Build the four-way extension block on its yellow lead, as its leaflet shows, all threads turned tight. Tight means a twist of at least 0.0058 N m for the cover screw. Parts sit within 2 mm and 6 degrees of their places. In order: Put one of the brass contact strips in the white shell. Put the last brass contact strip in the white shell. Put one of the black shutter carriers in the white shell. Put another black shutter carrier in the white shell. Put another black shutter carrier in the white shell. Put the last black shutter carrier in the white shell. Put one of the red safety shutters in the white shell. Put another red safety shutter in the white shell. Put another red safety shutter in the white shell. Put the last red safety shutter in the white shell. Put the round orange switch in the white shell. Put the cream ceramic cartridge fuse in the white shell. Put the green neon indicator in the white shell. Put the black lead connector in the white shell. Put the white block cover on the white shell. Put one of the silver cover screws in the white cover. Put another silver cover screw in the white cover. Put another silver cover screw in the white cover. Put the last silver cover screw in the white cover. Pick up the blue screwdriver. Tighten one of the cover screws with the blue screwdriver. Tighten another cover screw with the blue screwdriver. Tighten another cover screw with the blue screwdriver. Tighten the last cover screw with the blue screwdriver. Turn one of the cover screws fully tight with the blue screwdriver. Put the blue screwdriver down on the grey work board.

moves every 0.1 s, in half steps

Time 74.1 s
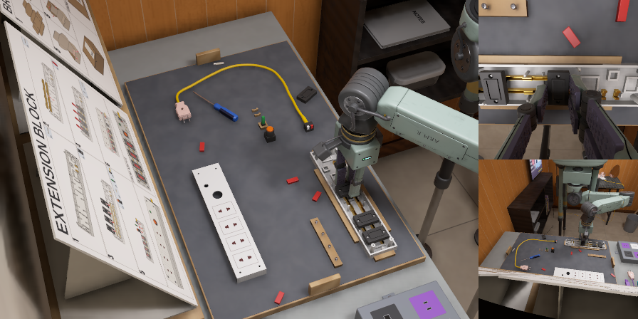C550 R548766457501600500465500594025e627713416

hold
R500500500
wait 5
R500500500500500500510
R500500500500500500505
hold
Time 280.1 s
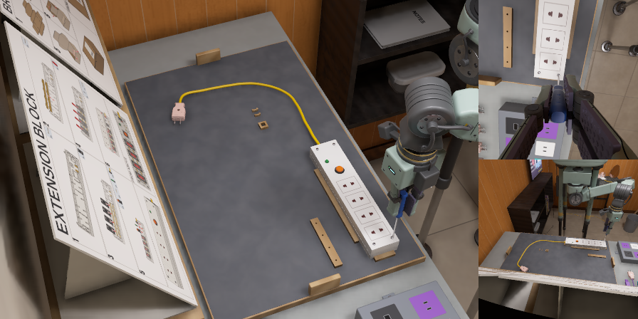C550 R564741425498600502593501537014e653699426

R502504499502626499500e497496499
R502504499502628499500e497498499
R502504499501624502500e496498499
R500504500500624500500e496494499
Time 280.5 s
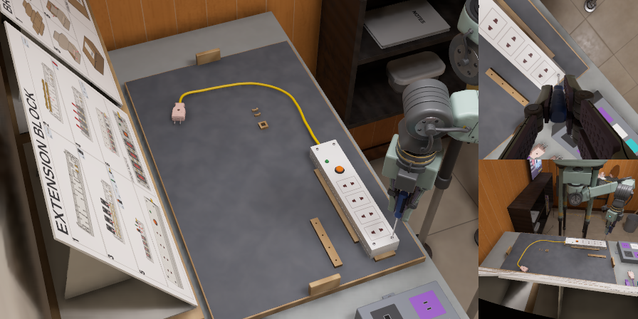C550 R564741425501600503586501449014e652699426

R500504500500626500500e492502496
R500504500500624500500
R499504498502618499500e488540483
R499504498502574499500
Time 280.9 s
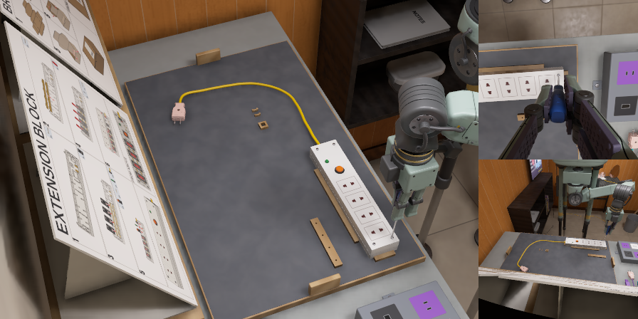C550 R564741425504600501520500402014e650702424

R500504500503532501500
hold
hold
R498498501500490500500
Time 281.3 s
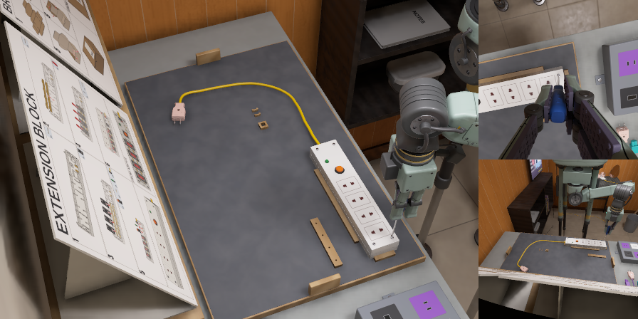C550 R564741425503600501514501401014e650704424

R498494501500476500500
R498492501500444500500
R501494502500414500500
R501498502500392500500e518454522
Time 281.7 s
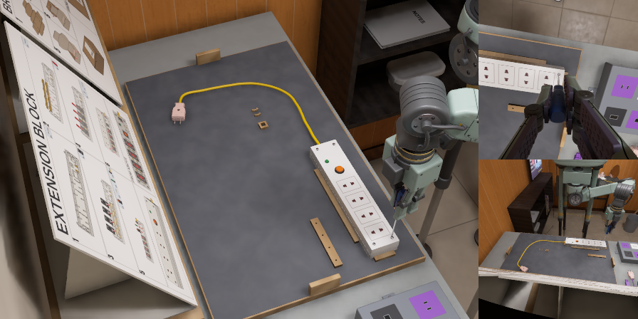C550 R564740425502600502556501417014e651700425

R498500501500380500500
R498500501501374502500
R498500501501376502500e513466521
R500498500500376500500e511476515
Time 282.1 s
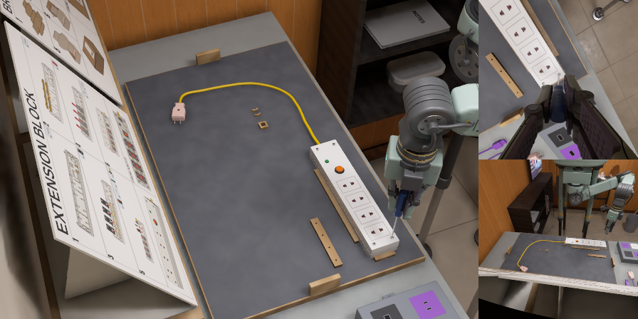C550 R564740425499600503600501492014e654690430

R498500501500374500500e506494506
R498500501500374500500e507504502
R498500501500376500500e505500503
R499500498500376500500e503500501
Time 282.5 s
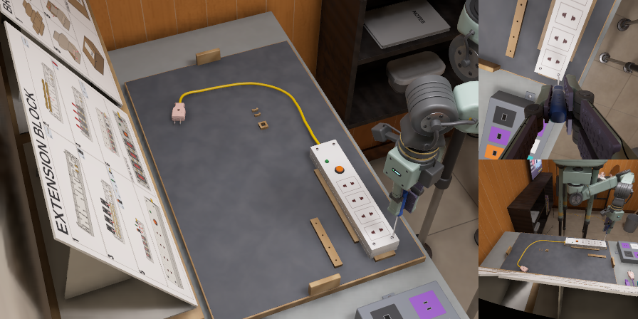C550 R563740425497600502569501573014e655689431

R499500498500374500500e501498502
R499500498500374500500e501498502
R497500499500374500500e497504497
R499500498500374500500e496506495
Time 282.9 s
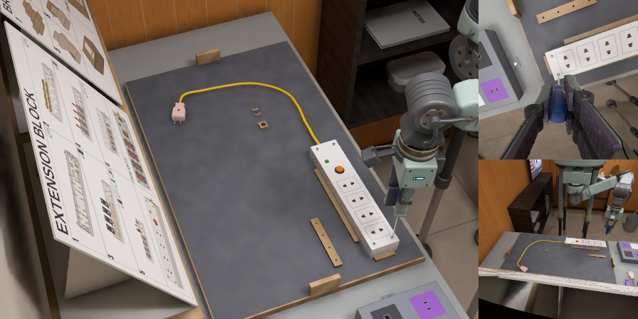C550 R563740425497600499485501599014e655689431

R499500498500374500500e495500497
R499500498500378500500e494502496
R499500498500376500500e493496498
R501500497500374500500e493496498
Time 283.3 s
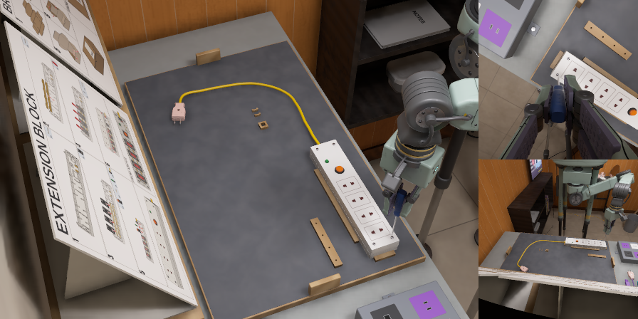C550 R563740425499600497414501551014e654689430

R502500499500378500500e492506494
R502502499500394500500e492502496
R502502499500418500500
R502504499500452500500
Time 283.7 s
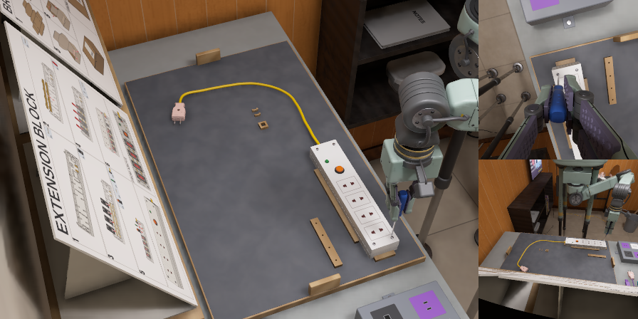C550 R564741424501600497401501484014e653688430

R500504500
R502504499
R504502501
hold
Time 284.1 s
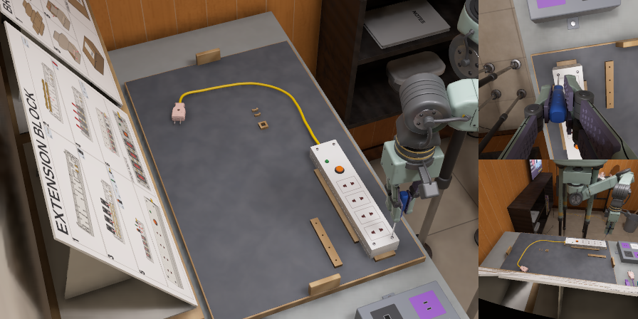C550 R564741424501600497402500480014e653688431

R504502501499504498500
R502502499499526498500
R500502500499554498500
R498504501501586497500
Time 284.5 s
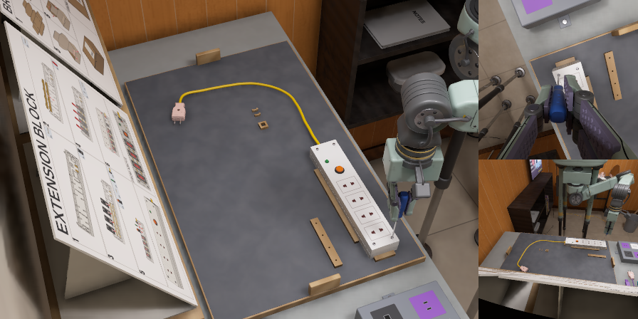C550 R564741424500600496400500507014e654690430

R496504501501608497500e496538482
R496504501500618500500
R496504501500620500500
R498504501502620499500e502522493
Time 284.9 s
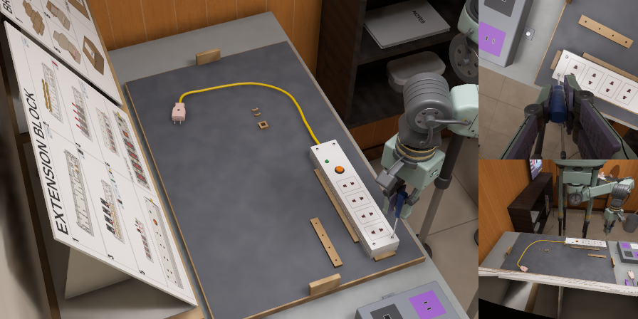C550 R563741425498600497438502579014e653699427

R498504501502622499500e504506501
R499504503501622502500e508500504
R499504503500622500500e504508499
R499504503500622500500e499506498
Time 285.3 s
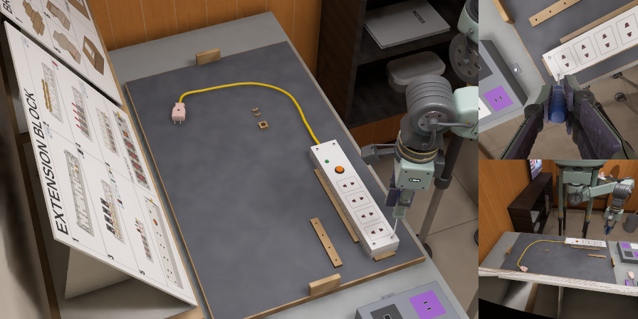C550 R563741425497600499521501598014e654700427

R499504503502620499500e500500500
R501504502502622499500e499504498
R501504502502624499500e503496501
R501504502502620499500e497498499
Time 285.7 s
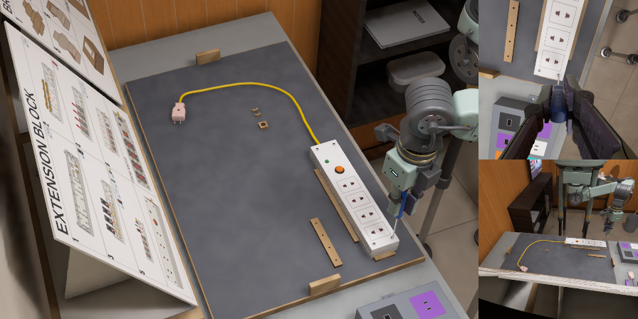C550 R564741425498600502589501546014e653700426

R500504500502622499500e497496499
R500504500500622500500e497498499
R502504499501624502500e496498499
R500504500500620500500e496490501
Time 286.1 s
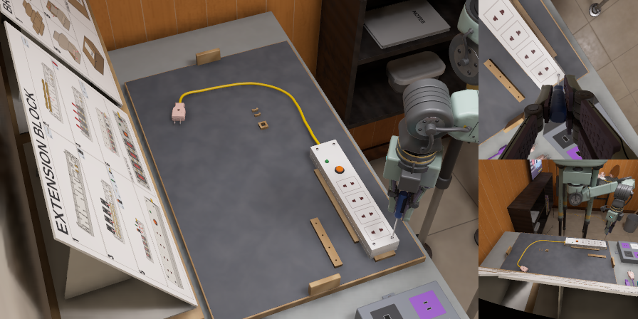C550 R564741425500600503593501463014e652699426

R500504500502614499500e495498497
R500504500500576500500
hold
hold
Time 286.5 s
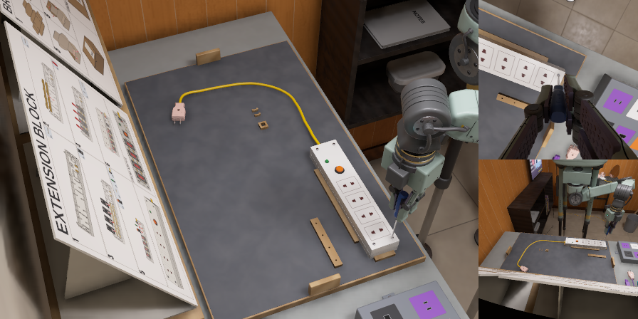C550 R564741425502600502568501427014e652699426

hold
R498502501502490499500
R498500501502482499500
R498494501500486500500
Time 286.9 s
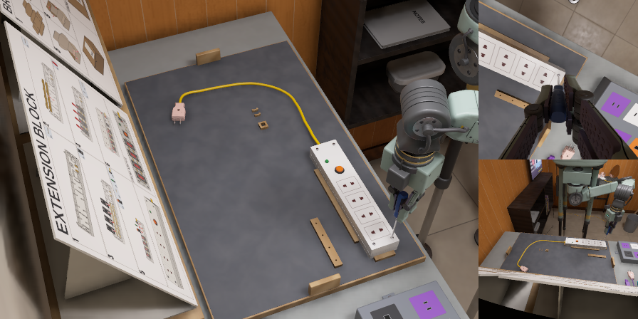C550 R564741425502600503573501432014e652698426

R498488501500494500500
R499474503500494500500
R498464507500486500500
R492464521500454500500e499454517
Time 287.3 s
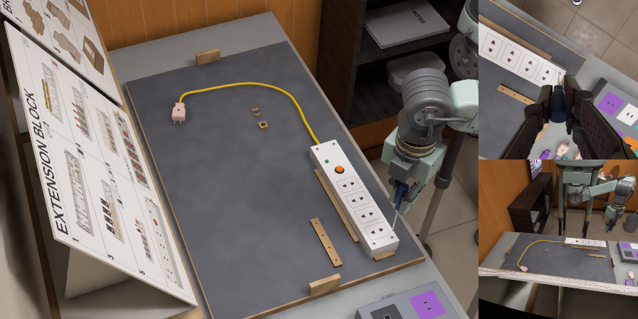C550 R564736426502600503579501438014e651695427

R485472539500420500500e499446522
R481484551500398500500e494464513
R478492554501392502500e489492499
R478498554501392502500e484508489
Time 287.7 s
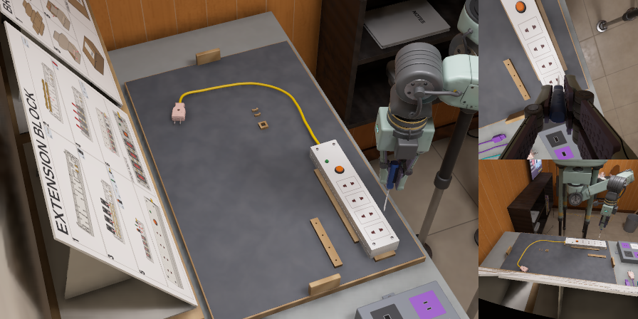C550 R560733437499600503600501506014e650688429

R480498553502392499500e480500492
R481498551502392499500e479496492
R479498551500392500500e473500490
R480496553500390500500e468504485
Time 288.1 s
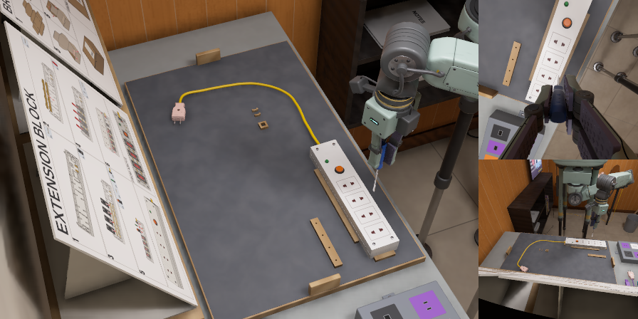C550 R555732448497600501567501574014e645687428

R480496553500388500500e464502487
R479496551501390502500e465498489
R480498553501390502500e456498489
R480498553500390500500e448494490
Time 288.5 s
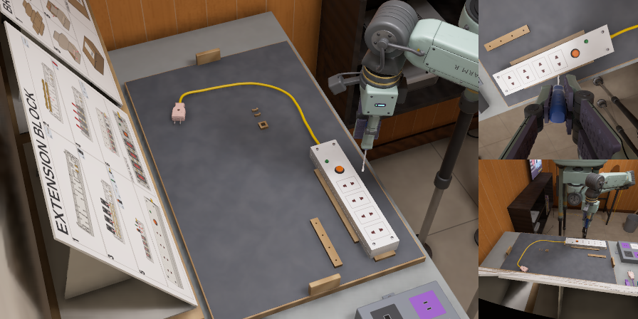C550 R551732459497600499495501600014e637687425

R480498553502390499500e447492492
R480498553500390500500e442498490
R482496552500390500500e441494494
R480496553500390500500e443486500
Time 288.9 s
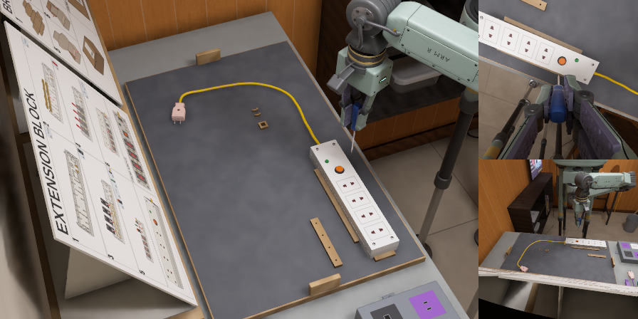C550 R547731470499600497426502567014e624686424

R479498551501392502500e444484504
R479500551501390502500e442490502
R481504551502394499500e439498501
R483510545502406499500e454490507
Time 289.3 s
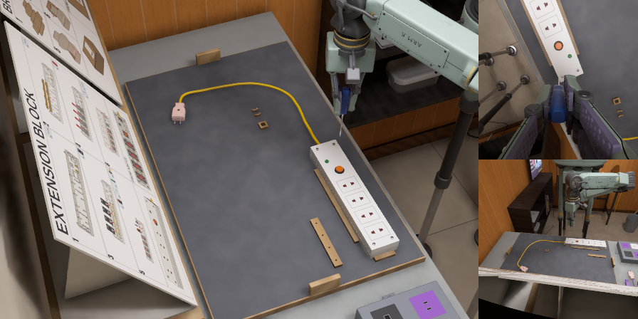C550 R543731481502600497400501497014e612683424

R490524528500440500500e477488508
R496530512501470502500
R499520503
R500508500500498500500
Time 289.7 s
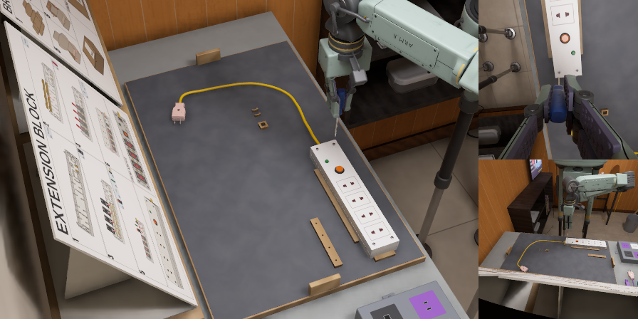C550 R542736483501600497403501477014e609681425

hold
hold
R498512501496500499500e482514496
R496524501491500497500e464522493
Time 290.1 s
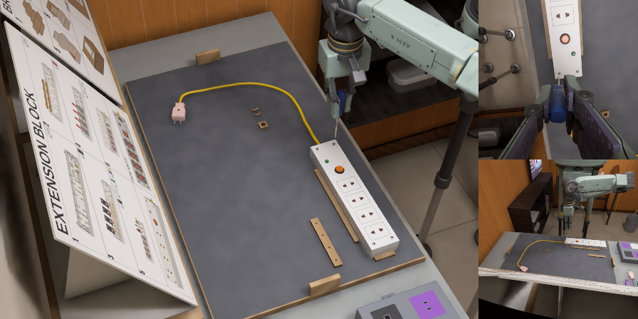C550 R542738483502600495403501477014e608682425

R496528501491500497500e466518494
R498520501493500498500e483506499
R500510500
hold
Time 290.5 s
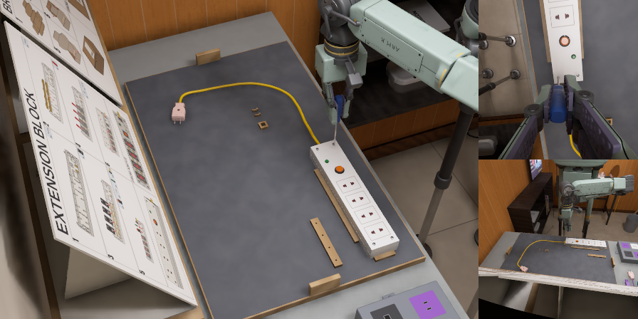C550 R542741483504600491403501476014e603685425

hold
hold
R502502499501528502500
R502502499501558502500
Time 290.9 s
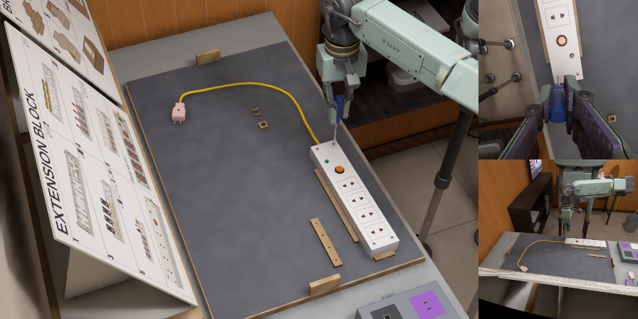C550 R542741483502600491401501490014e603686424

R500504500500588500500
R498504501499610498500
R498504501499622498500e498546482
R500504500502624499500e515528489
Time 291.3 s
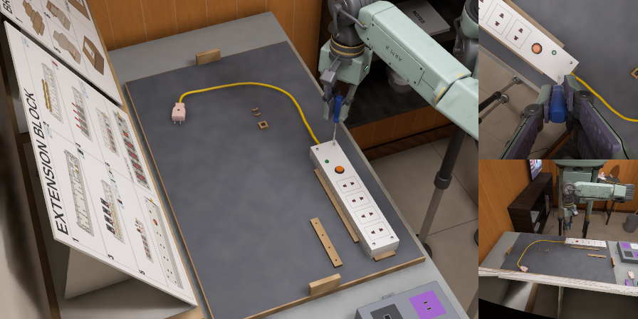C550 R541741483495600492422501562014e601695421

R500504500502626499500e517532488
R501504502500626500500e513532489
R499504503499624498500e506538487
R501504502500624500500e499544492
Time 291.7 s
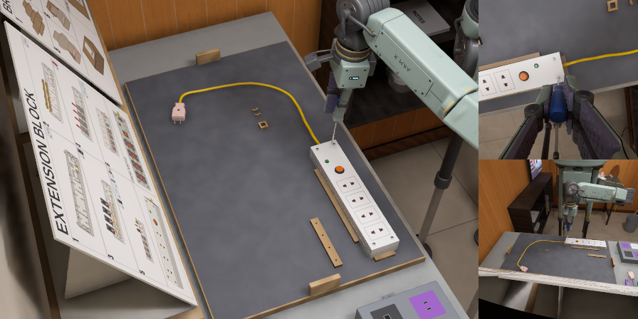C550 R541741484491600498499502600014e604701418

R501504502500624500500e503540491
R501504502500624500500e504526494
R501504502499626498500e499518496
R500504500499624498500e499508498
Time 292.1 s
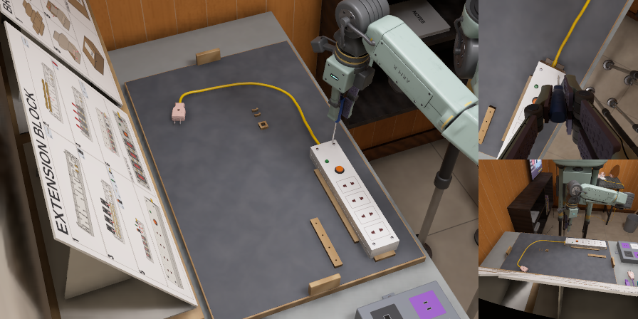C550 R542741484493600506577502563014e604707417

R500504500500624500500e503494501
R502504499500624500500e503482503
R503504501500626500500e500472506
R500504500500624500500e496470508
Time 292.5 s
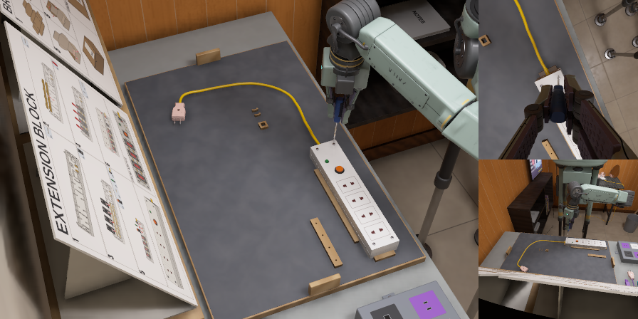C550 R542741484500600509598501481014e605704418

R500504500500622500500e490470509
R500504500500626500500e486472509
R500504500500626500500e486474509
R500504500500622500500e482484508
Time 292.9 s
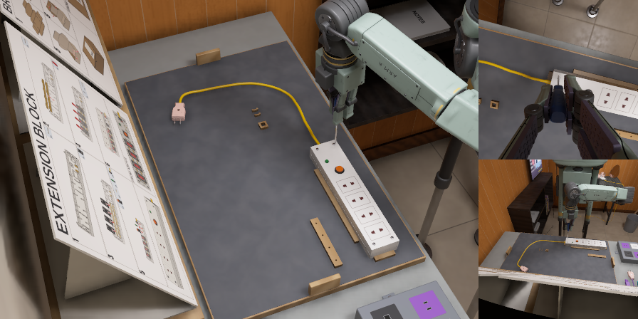C550 R542741484508600505546501411014e602698419

R500504500500624500500e484484508
R500504500500624500500e480496504
R500504500500624500500e484502501
R499504498502616499500e478520499
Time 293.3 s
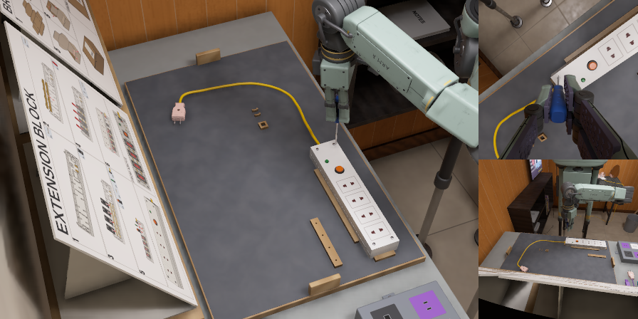C550 R542741484509600497462500408014e598697421

R500504500502576499500
R500504500502530499500
hold
R500504500500502500500
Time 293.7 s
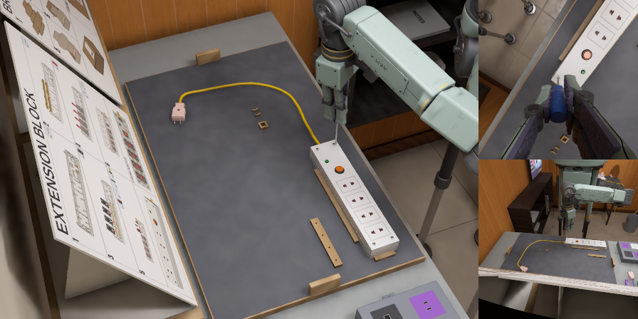C550 R542741483508600495442501419014e596700420

hold
R501502502500498500500
R501498502500492500500
R501494502500480500500
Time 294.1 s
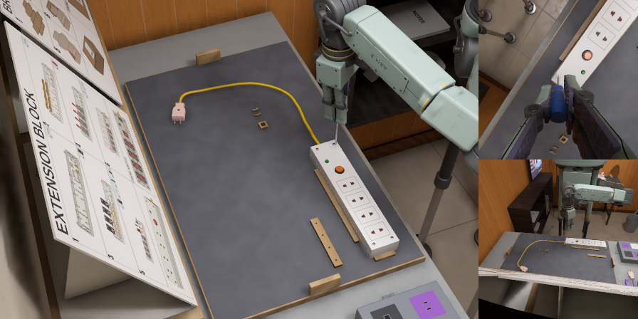C550 R542741484508600495444501417014e596699420

R500492500502448499500
R500494500502414499500e532456508
R500498500500390500500
R501498502500378500500
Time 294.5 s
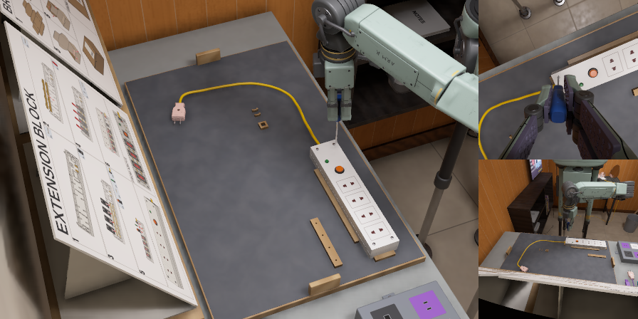C550 R542740484509600501505501400014e602691422

R501500502500378500500e537476505
R500500500500378500500e526504496
R498500501501376502500e520520489
R498500501500378500500e528502495
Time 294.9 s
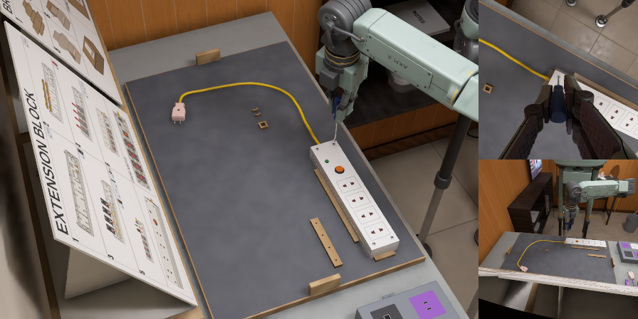C550 R542740484504600508581501441014e608690422

R501500502500378500500e527496499
R501500502500378500500e526496502
R498500501500380500500e527488504
R498500501500382500500e521484506
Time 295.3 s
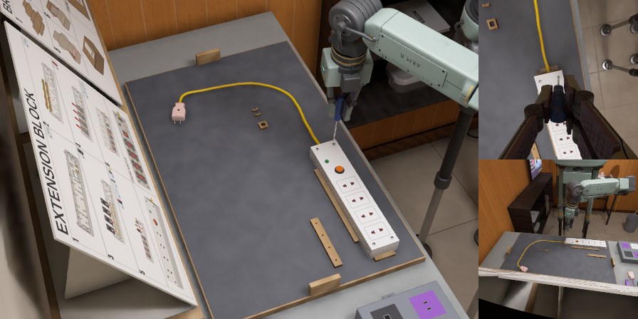C550 R542740484497600508597501523014e613688422

R498500501500380500500e514488504
R498500501500380500500e507494502
R499500498500382500500e503492503
R499500498500380500500e497492503
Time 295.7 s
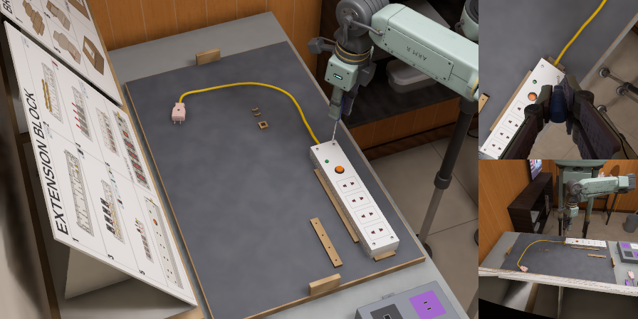C550 R542740484492600503547501588014e615686423

R497500499500380500500e488496502
R498500501500380500500e477504499
R500500500500382500500e472506499
R499500498500378500500e468506498
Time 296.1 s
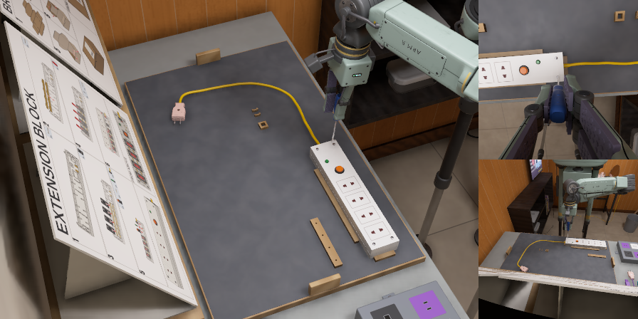C550 R541740484492600496464501593014e611686423

R499500498500390500500e465512497
R499502498500402500500e468514498
R500504500500432500500e475516496
R500506500500464500500
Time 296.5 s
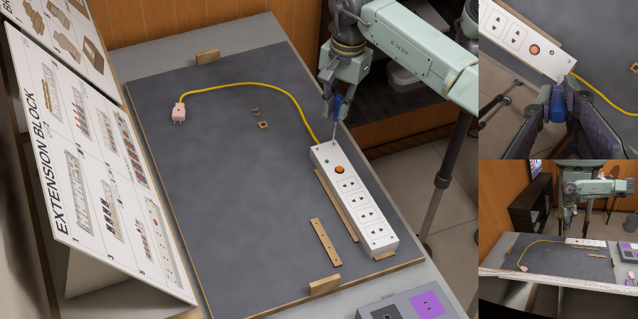C550 R541740484496600492417501556014e605688423

R502504499
R504502499
R503502497
R503502497
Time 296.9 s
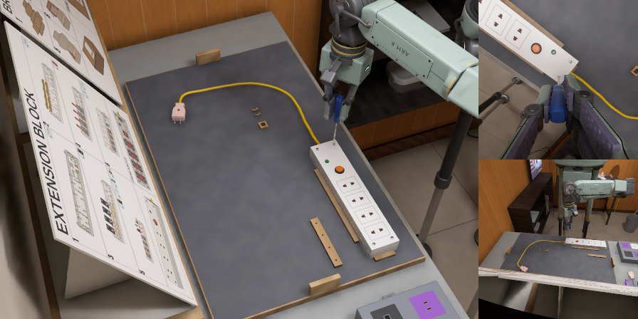C550 R542741483496600492416501554014e606689422

R501502497499516498500
R500502500499550498500
R496502501500586500500e495544485
R497502503500610500500
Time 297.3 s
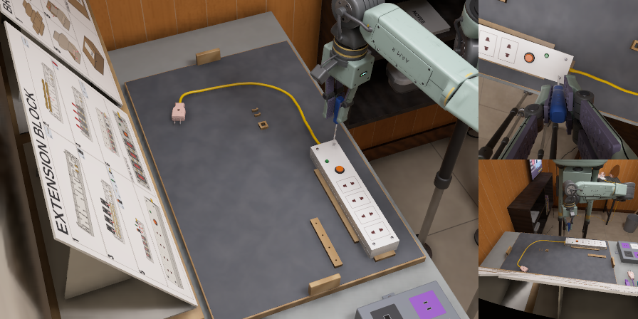C550 R542741483493600494447501585014e605694420

R499502504500620500500
R499502504500620500500e491562484
R499502503502620499500e499546490
R500500500502618499500e508528493
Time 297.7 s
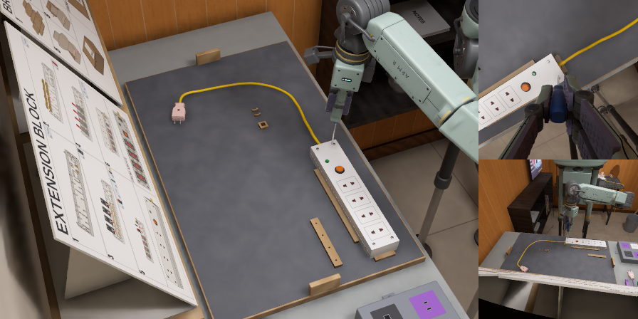C550 R541742484491600501530501596014e603706417

R500500500502616499500e505520496
R503500501500618500500e505512496
R503500501500618500500e500502500
R502500499500620500500e501490502
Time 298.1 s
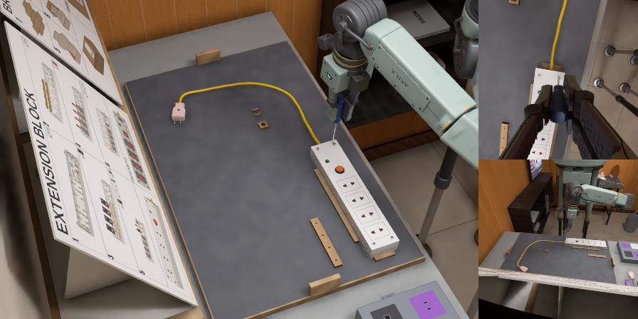C550 R542742484495600508591501541014e604709417

R500500500500622500500e501476504
R500500500498626501500e498466507
R502500499498626501500e497460509
R502500499498626501500e492466509
